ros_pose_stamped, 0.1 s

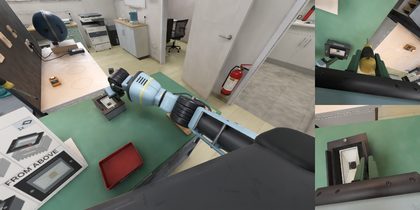R 697 70 82, 52 28 -80, 47 -88 0, 7. L 625 411 318, 32 -11 -94, 76 62 18, 33. Base. Head -18 47. Camera 167 -25 500, 65 -21 -73, -31 -95 0
right_pose: {position: {x: 0.6966, y: 0.0701, z: 0.0823}, orientation: {x: -0.921, y: -0.230, z: -0.304, w: 0.079}}
right_gripper: {position: 0.0071}
left_pose: {position: {x: 0.6251, y: 0.4107, z: 0.3183}, orientation: {x: 0.434, y: 0.885, z: 0.022, w: 0.168}}
left_gripper: {position: 0.0331}
base: {forward: 0.0000, left: 0.0000, turn_left: 0.000}
head: {pan: -0.312, tilt: 0.816}

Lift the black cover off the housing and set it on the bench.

right_pose: {position: {x: 0.6965, y: 0.0704, z: 0.0825}, orientation: {x: -0.921, y: -0.230, z: -0.304, w: 0.079}}
right_gripper: {position: 0.0000}
left_pose: {position: {x: 0.6249, y: 0.4107, z: 0.3184}, orientation: {x: 0.434, y: 0.885, z: 0.022, w: 0.168}}
left_gripper: {position: 0.0002}
base: {forward: 0.0001, left: -0.0001, turn_left: 0.000}
head: {pan: -0.309, tilt: 0.817}
